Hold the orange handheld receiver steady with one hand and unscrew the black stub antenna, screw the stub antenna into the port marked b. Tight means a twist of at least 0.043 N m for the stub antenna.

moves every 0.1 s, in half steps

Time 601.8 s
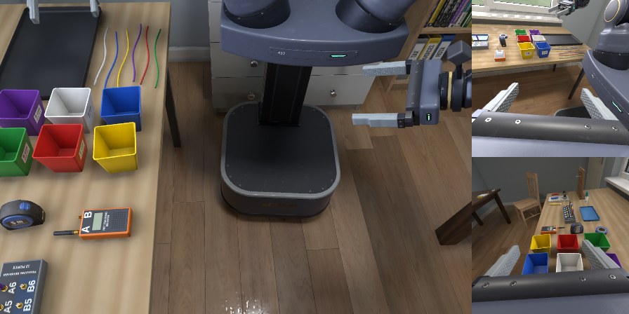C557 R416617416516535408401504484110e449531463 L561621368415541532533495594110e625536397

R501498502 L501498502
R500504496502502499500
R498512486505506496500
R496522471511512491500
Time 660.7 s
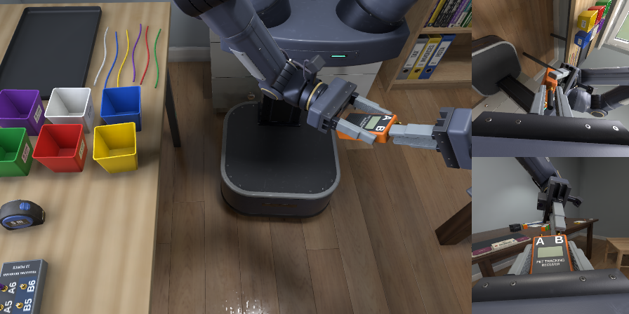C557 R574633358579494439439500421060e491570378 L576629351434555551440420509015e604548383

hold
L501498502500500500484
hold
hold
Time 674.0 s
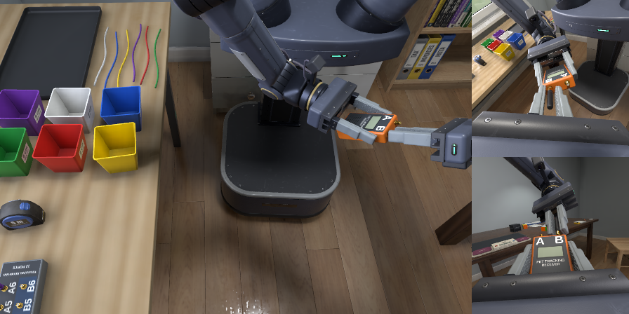C557 R574633358579494439439500421060e491570378 L576629352434555551572528563016e622550384

L498498501571440444500
L499498503575438442500
L499500503574440445500
L499498503572440446500
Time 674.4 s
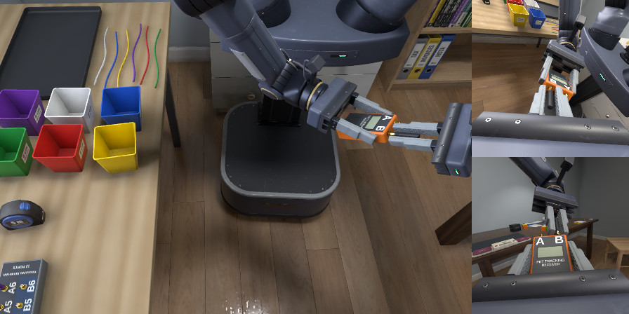C557 R574633358579494439439500421060e491570378 L576629351433555551535462586016e614548383

L499498503572442446500
L499500503571440444500
L499500503573440443500
L499498503572440446500
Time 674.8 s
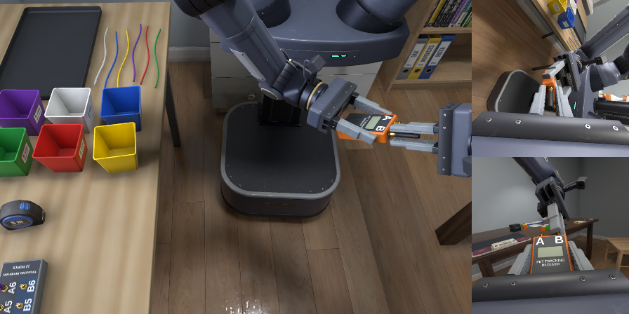C557 R574633358579494439439500421060e491570378 L576629352433555551476420555016e608548383

L501498502572440446500
L501498502557452457500
L499498503528478479500
L499500503508494492500
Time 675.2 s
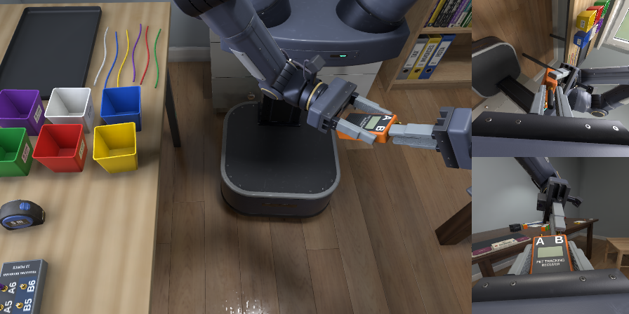C557 R574633358579494439439500421060e491570378 L576629351433554551442419510016e604548383

hold
L501498502500500500484
hold
hold
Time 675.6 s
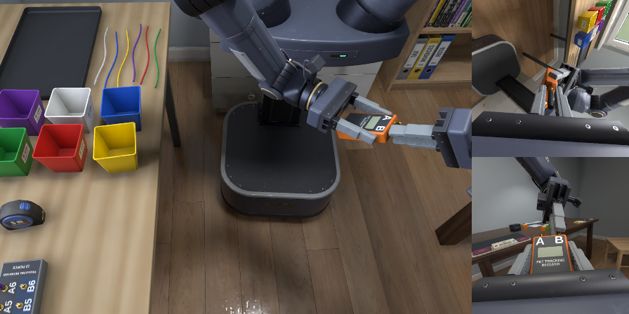C557 R574633358579494439439500421060e491570378 L576629351433555551441420509014e603548383

hold
hold
hold
L499500503483514512500
L499500503454538534500
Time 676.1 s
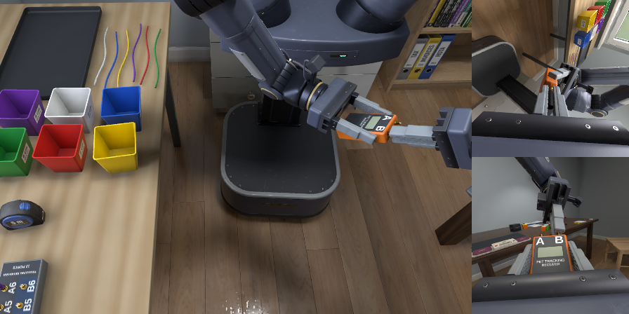C557 R574633358579494439439500421060e491570378 L576629351433555551444418514008e604548383

L499498503432554550500
L501498502428558554500
L501500502428560554500
L499500503427560557500e523506498
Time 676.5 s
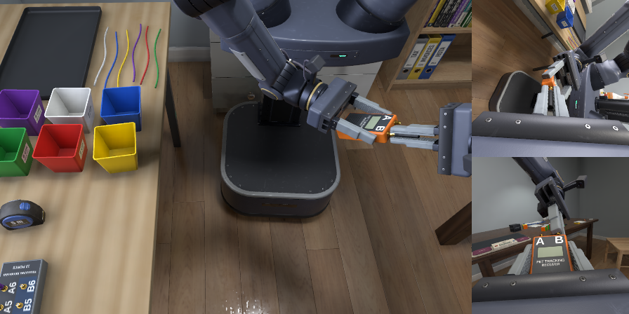C557 R574633358579494439439500421060e491570378 L576629351433555551494428569008e611548383

L499500503426560555500
L499498503428560554500
L499498503426560555500
L501500502424560556500
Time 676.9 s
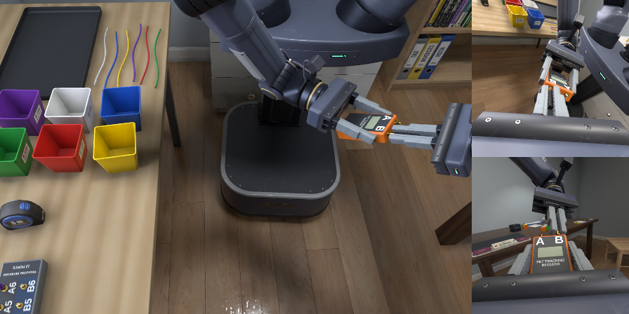C557 R574633358579494439439500421060e491570378 L576629351433555551548480585008e616548384

L499500503425562558500
L499500503424562556500
L499500503426560555500
L499498503428558554500
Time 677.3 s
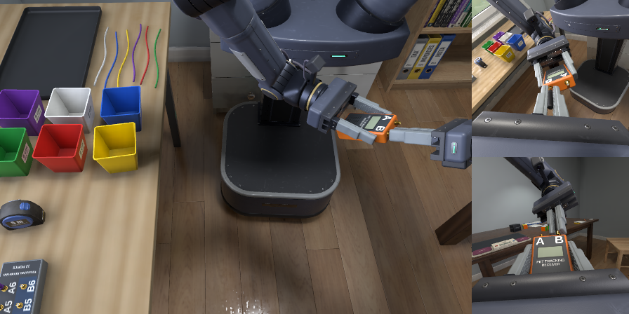C557 R574633358579494439439500421060e491570378 L576629352433555551575546548008e623550384

L499500503428560554500
L499500503426560555500
L499500503427560557500
L499500503427560557500
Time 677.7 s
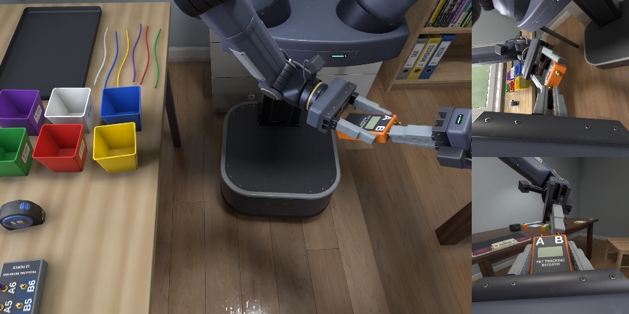C557 R574633358579494439439500421060e491570378 L576629352434555551554582483008e630553385

L498498501426558555500
L499498503426558555500
L499498503426560555500
L499500503428560554500
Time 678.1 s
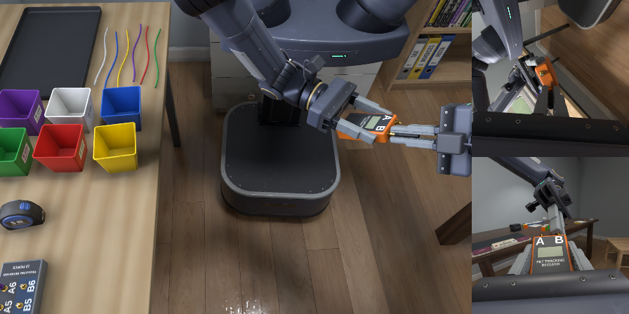C557 R574633358579494439439500421060e491570378 L576629352434555551500568427008e637556385

L498500501429558556500
L499500503427560557500
L499498503427560557500
L499498503426558555500
